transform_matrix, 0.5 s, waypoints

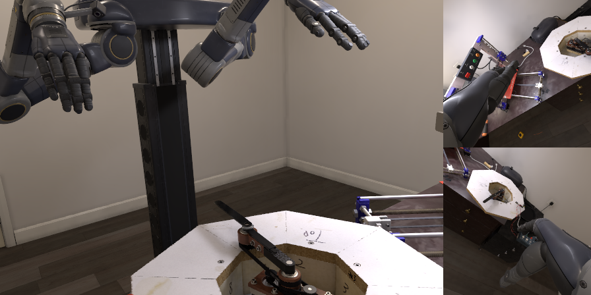R 399 -392 297, 0 0 -100, 100 0 0, 96, tips 15 -12 123, 21 106 124, 4 106 125, -13 107 122, -28 104 102. L 557 45 346, 0 0 -100, -100 0 0, 28, tips 59 -103 74, 26 -140 102, 4 -153 102, -17 -144 98, -39 -122 87. Camera 1065 -521 355, -81 53 -25, 56 83 -6
right matrix: 0.000 1.000 -0.002 0.399 1.000 0.000 0.002 -0.392 0.002 -0.002 -1.000 0.297; gripper: 0.096; thumb: 0.015 -0.012 0.123; index: 0.021 0.106 0.124; middle: 0.004 0.106 0.125; ring: -0.013 0.107 0.122; little: -0.028 0.104 0.102
left matrix: 0.000 -1.000 -0.002 0.557 -1.000 0.000 0.002 0.045 -0.002 0.002 -1.000 0.346; gripper: 0.028; thumb: 0.059 -0.103 0.074; index: 0.026 -0.140 0.102; middle: 0.004 -0.153 0.102; ring: -0.017 -0.144 0.098; little: -0.039 -0.122 0.087

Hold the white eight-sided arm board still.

right matrix: -0.213 0.977 0.006 0.434 0.977 0.213 -0.004 -0.368 -0.006 0.005 -1.000 0.289; gripper: 0.061; thumb: 0.015 0.011 0.124; index: 0.021 0.083 0.125; middle: 0.004 0.084 0.125; ring: -0.013 0.085 0.122; little: -0.028 0.088 0.109
left matrix: -0.118 -0.993 0.027 0.579 -0.993 0.118 -0.014 0.030 0.010 -0.029 -1.000 0.315; thumb: 0.057 -0.103 0.075; index: 0.027 -0.142 0.098; little: -0.040 -0.123 0.084
